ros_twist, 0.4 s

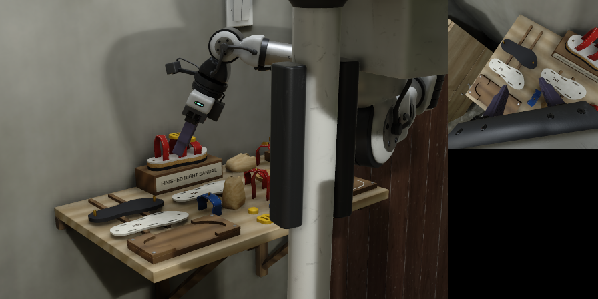R 735 46 996, 24 36 -90, 84 -55 1, 63. Base. Camera -417 518 1328, 86 -43 -27, -45 -89 -3

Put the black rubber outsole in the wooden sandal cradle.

twist: {linear: {x: 0.059, y: 0.120, z: -0.044}, angular: {x: 0.21, y: -0.08, z: 0.67}}
gripper: {position: 0.063}
cmd_vel: {linear: {x: 0.000, y: 0.000}, angular: {z: 0.000}}
